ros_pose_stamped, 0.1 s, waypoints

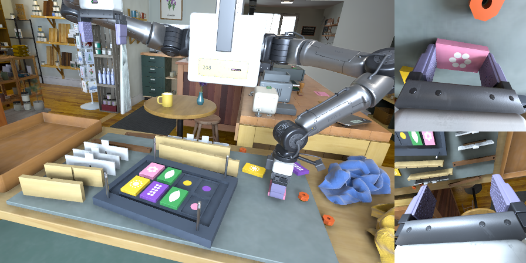R 460 -300 426, 0 0 -100, 0 -100 0, 94. L 443 241 30, 0 -1 -100, 99 -17 0, 72. Base. Camera 1085 98 454, -91 -17 -39, -21 98 6
right_pose: {position: {x: 0.4599, y: -0.2997, z: 0.4261}, orientation: {x: 1.000, y: 0.000, z: 0.000, w: 0.000}}
right_gripper: {position: 0.0940}
left_pose: {position: {x: 0.4427, y: 0.2414, z: 0.0301}, orientation: {x: 0.764, y: 0.645, z: -0.002, w: 0.002}}
left_gripper: {position: 0.0723}
base: {forward: 0.0000, left: 0.0000, turn_left: 0.000}

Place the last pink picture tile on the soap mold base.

right_pose: {position: {x: 0.4599, y: -0.2995, z: 0.4257}, orientation: {x: 1.000, y: 0.000, z: 0.000, w: 0.000}}
left_pose: {position: {x: 0.4448, y: 0.2316, z: 0.0501}, orientation: {x: 0.767, y: 0.641, z: -0.002, w: 0.001}}
left_gripper: {position: 0.0623}
base: {forward: -0.0008, left: 0.0000, turn_left: 0.000}
